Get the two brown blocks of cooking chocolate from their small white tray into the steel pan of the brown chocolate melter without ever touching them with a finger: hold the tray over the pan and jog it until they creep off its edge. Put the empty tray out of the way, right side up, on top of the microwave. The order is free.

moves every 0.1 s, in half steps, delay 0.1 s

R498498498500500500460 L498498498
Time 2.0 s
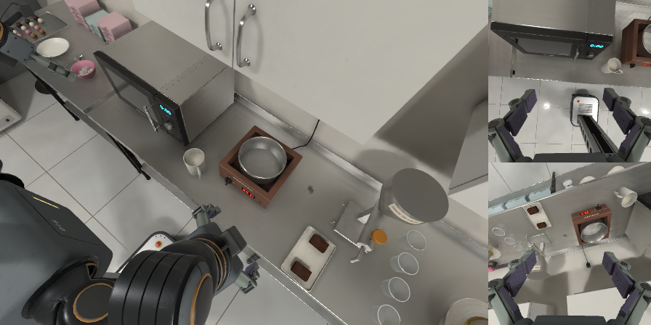C562 R501607271527590534441488580106e482599183 L377620387528590533585492447106e293608346

R504502500500504500460
R512508503500510502460
R529518511500520506460
R547530520501532512460
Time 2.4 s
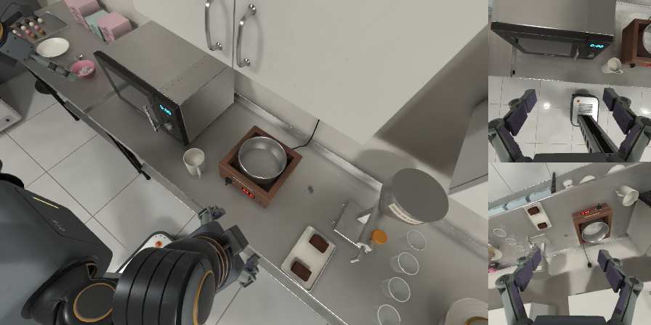C562 R502608271528590533443488581088e482599183 L377620387528590533585492448106e293607346

R565546527503546516460
R584560532503558518462
R594572534505566520500
R600580533507570520500
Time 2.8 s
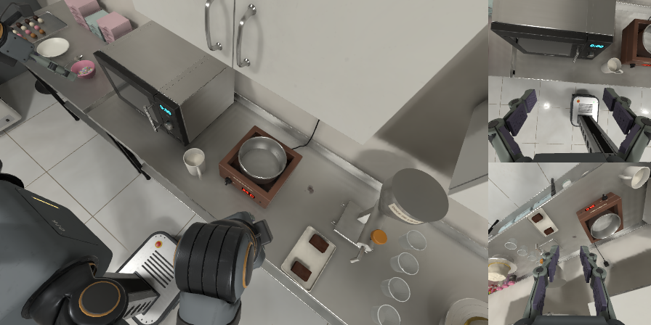C562 R513615276527593527466483592030e486598187 L377620387528590533585492448106e293607345

R599586529507570520500
R597592524509570520500
R597596518509568520500
R595600514511568520500
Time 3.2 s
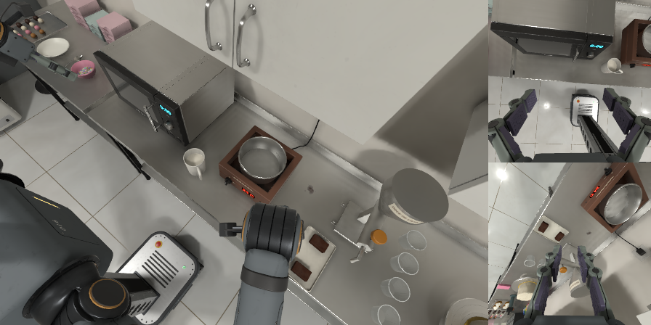C562 R529629281524595521504478597028e492597193 L377620387528590533585492447106e293607346

R593602510513566519500
R588606506515564519500
R584608502519560519500
R582610500521558519500
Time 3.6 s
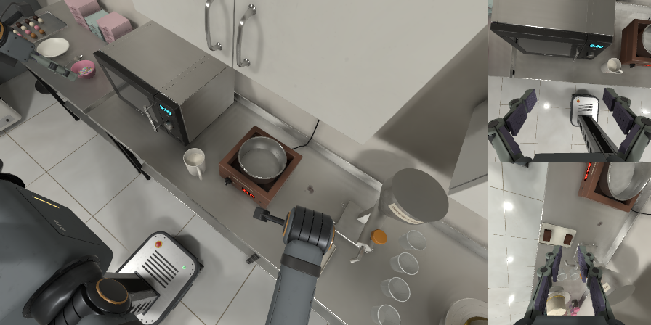C562 R544646283520596519540474588029e498602198 L377620387528590533585492447106e293607346

R580614498525556521500e529612511
R576616499527556521500
R572620497527554521500e512592507
R568620495529556521500e506584508
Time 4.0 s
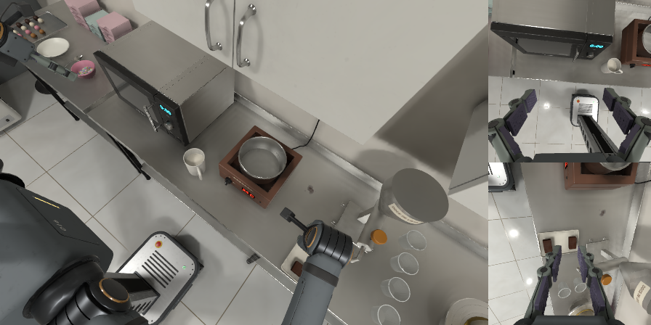C562 R555661283516595526564470571028e503618200 L377620387528590533585492448106e293607345

R568620489527556521500 Le502508506
R565620485527560521500
R567618481527562521500
R569618475525564519500
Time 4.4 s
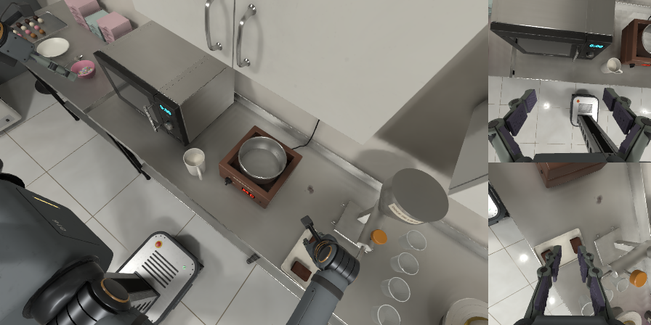C562 R567682281514592537587471539029e503633201 L377620387529590533585492447106e293607346

R571614467523568519500
R570612461521570519500
R568608455519574519500
R566606451517574519500
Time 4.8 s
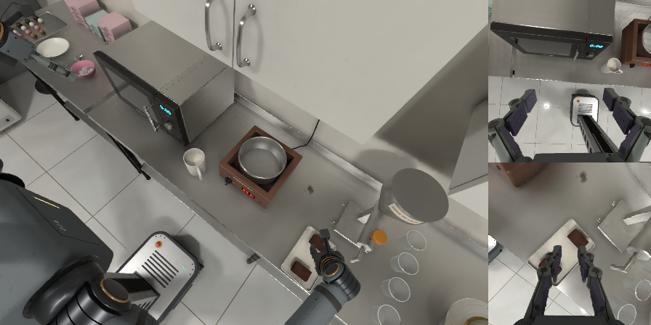C562 R579700276518589543598479502029e502647205 L377620387528590533585492447106e293607346

R564602447517576519500 L496500498
R560598447515574517500
R554588449513570515500
R546576454511564514500
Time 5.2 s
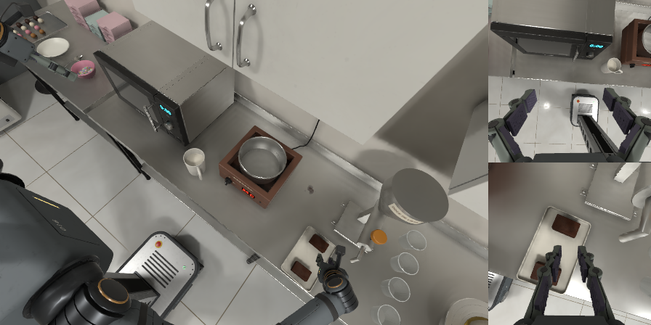C562 R589717268525587542592492463029e500657212 L377620387528590533585492447106e293607346

R534558464508552510500
R525542473506540506500
R513524483504526504500
R506512490
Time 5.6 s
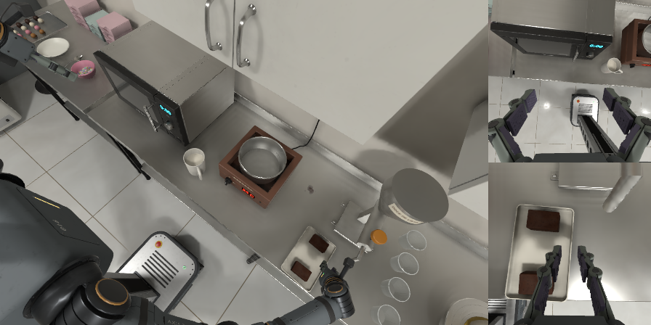C562 R595726262531587539579499439029e500662218 L378620387528590533585492447106e293607346

hold
hold
hold
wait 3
R498494498
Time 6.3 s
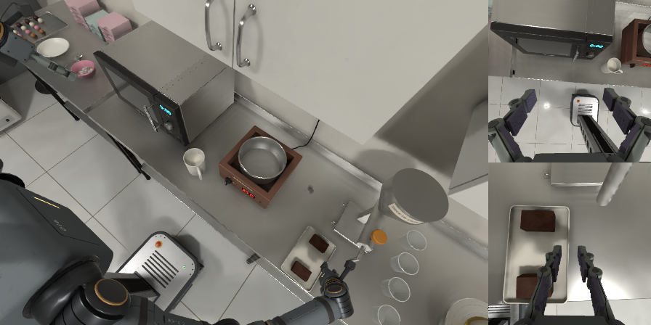C562 R595728262532587538576500435029e500662219 L377620386528590533585492448106e293607346

hold
hold
R496496498
hold
hold
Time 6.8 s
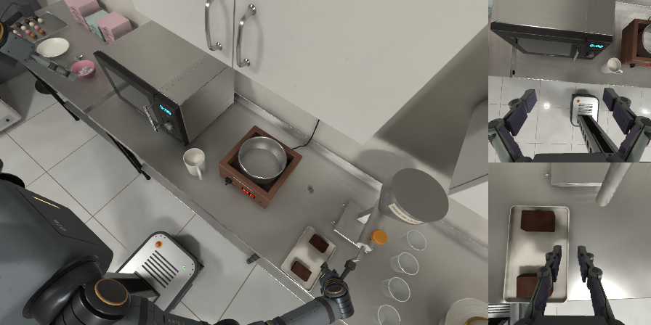C562 R595727262532587538576500435029e500662218 L377620386528590533585492448106e293607346

hold
hold
R498502500
R498506500
R498510500
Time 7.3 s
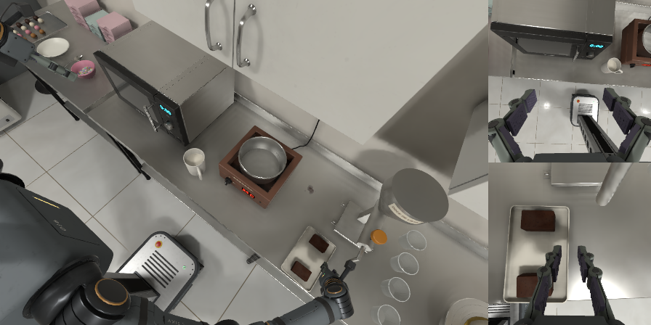C562 R595727262532587538576500435029e500662218 L377620386528590533585492448106e293607346

R498512500
R496512498500500498500
R496512498
R496512500
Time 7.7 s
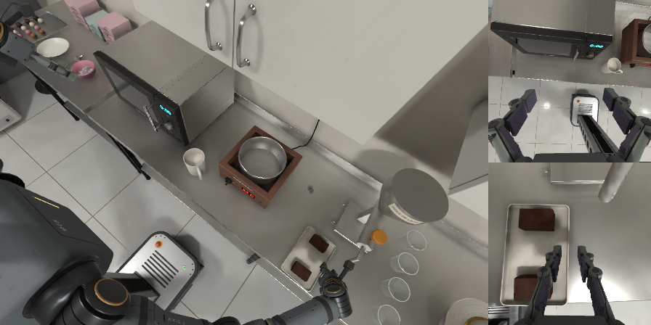C562 R595730262532587538576500435029e500663220 L377620387528590533585492448106e293607346

R498512500
R498512500
R498512500
R498512500
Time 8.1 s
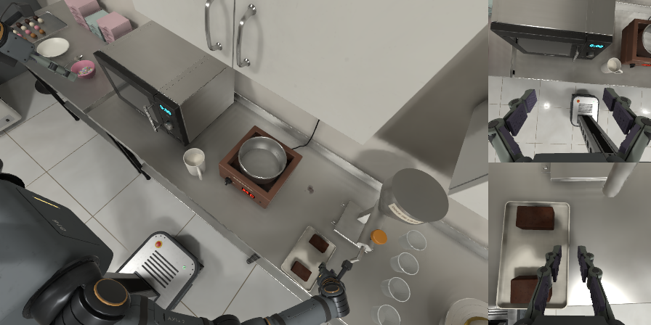C562 R595732262532587538576500436029e500664221 L377620386528590533585492448106e293607346

R496512500
R496512498
R496512498502500500500
R498512500
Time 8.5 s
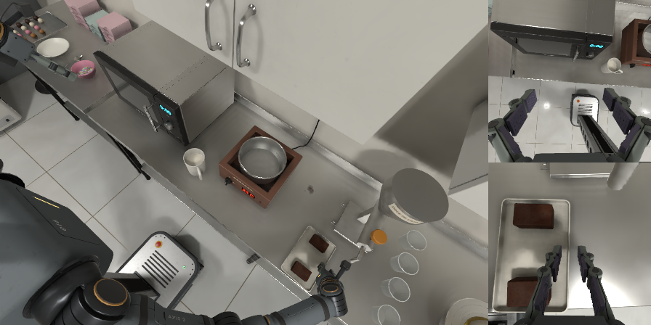C562 R595734262532587538576500436029e500664222 L377620387528590533585492447106e293607346

R498512500
R498510498
R498508498
R498506498
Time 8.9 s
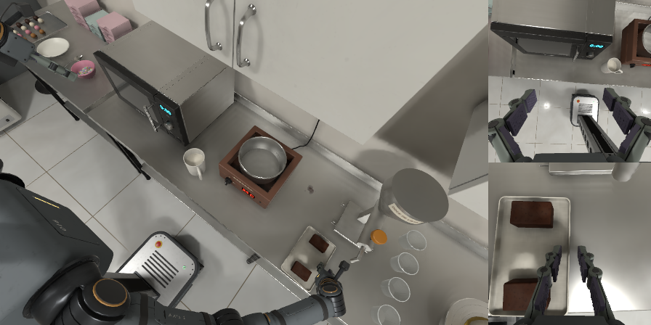C562 R595737262532586539577500436029e500665224 L377620387528590533585492448106e293607346

R498506500
R498506500
R496508500
R496508498
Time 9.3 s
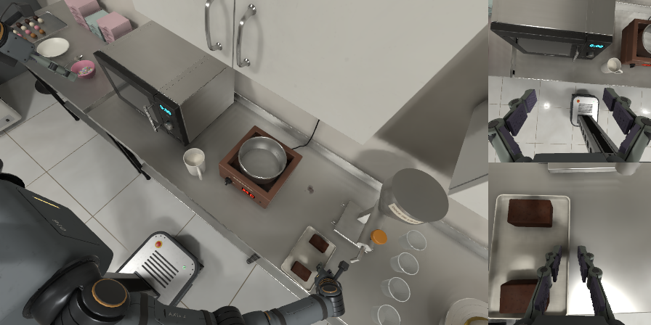C562 R595738262532586539577500436029e500665225 L377620386528590533585492448106e293607346

R498498498
hold
hold
hold
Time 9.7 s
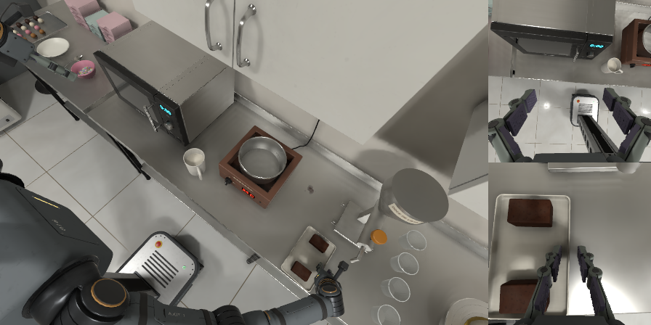C562 R595738262532586539576500436028e500665225 L377620387528590533585492448106e293607346

hold
hold
R498498500500500498471
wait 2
R498498498
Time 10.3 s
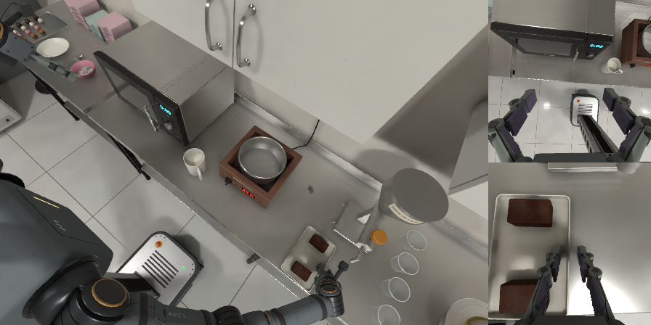C562 R595738262533586539577500436025e500665225 L377620387528590533585492448106e293607346

hold
hold
hold
hold
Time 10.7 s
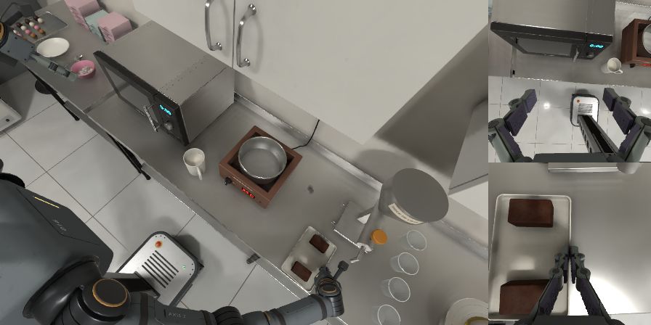C562 R595738262533586539577500436002e500665225 L377620387528590533585492448106e293607346

R492496496500504500500
R484496497500508502500
R470494497500514502500
R456494500498522502500
R440494501498530502500
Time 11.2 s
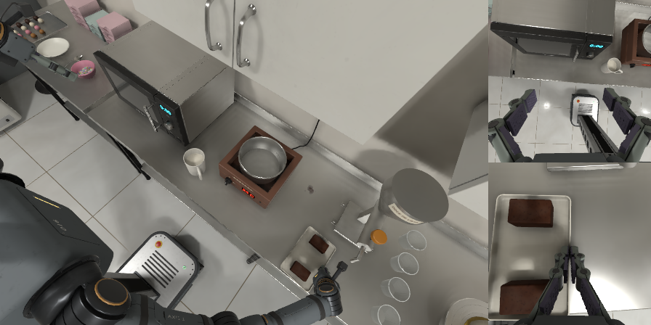C562 R594738262534586538575500434002e498666221 L378620387528590533585492447106e293607346

R426496503500534502500
R418496506502538502500
R412498508502540502500
R412496510502542502500
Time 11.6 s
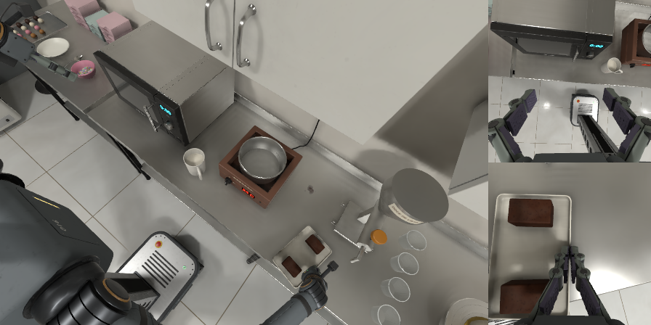C562 R584738262540587530561499421002e493665207 L377620386528590533585492448106e293607346

R412496510502542502500
R412496510500542502500
R412496512500542502500
R412498512500542502500
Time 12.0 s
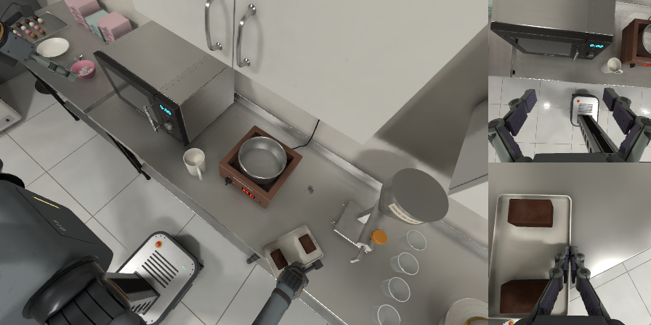C562 R571738264546587521541500409002e490661198 L377620387528590533585492448106e293607346

R415498514500544502500
R415498514500544500500
R415496514500544500500
R415496516500544500500
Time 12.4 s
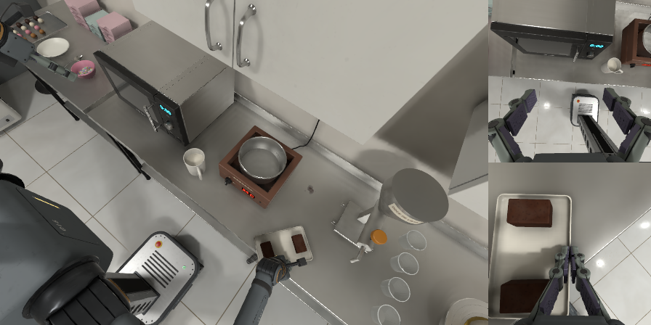C562 R559738266549587511522500402002e486664196 L377620387528590533585493448106e293607346

R415496518500544500500
R415496522500544500500
R415496522500544500500
R415496524500544502500
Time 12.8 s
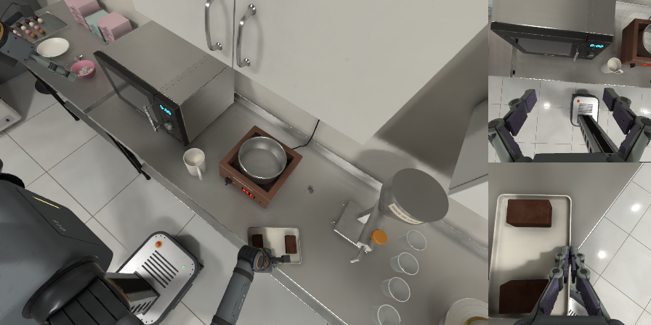C562 R544738269550587498496500400002e477674200 L377620386528590533585493448106e293607346

R415498526500544502500
R413498528500544502500
R413498530498544502500
R415498532498542500500
